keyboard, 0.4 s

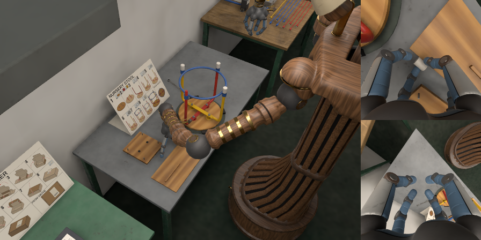R 482 1190 1808, 0 100 0, -57 0 -82, 40, tips 0 -30 179, 30 0 179, 0 30 179, -30 0 179. L -15 1544 1186, 20 98 3, 79 -14 -59, 20, tips 0 23 180, 44 0 179, 0 -17 181, -139 0 161. Base. Camera 1579, 1 75 66, 100 -1 0

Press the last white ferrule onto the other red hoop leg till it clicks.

L> a3 r55 s5 x16 middle 0 3 -1
